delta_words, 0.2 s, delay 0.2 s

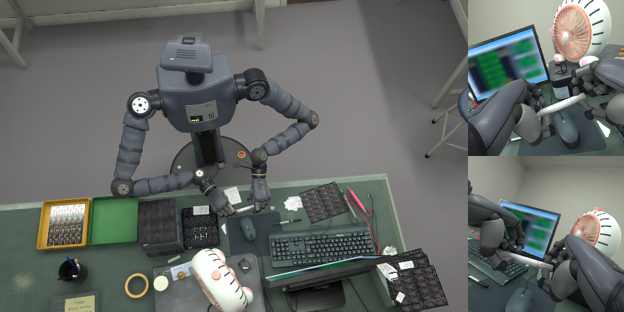R -37 1630 530, 64 63 -45, 22 -71 -67, 1, tips 17 35 106, 19 56 108, 7 45 63, -10 43 56, -22 41 51. L 25 1636 553, -27 85 -46, -32 38 87, 9, tips 17 -30 107, 17 -64 108, 6 -43 74, -10 -40 66, -21 -39 60. Base. Camera 2531, -3 90 44, 100 3 0

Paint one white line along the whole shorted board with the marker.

R close 1t502515492i503486492m500500500r500500500l501500501 L down 2 near 1 close 6t501500499i501509499m500500500r500500500l500500500
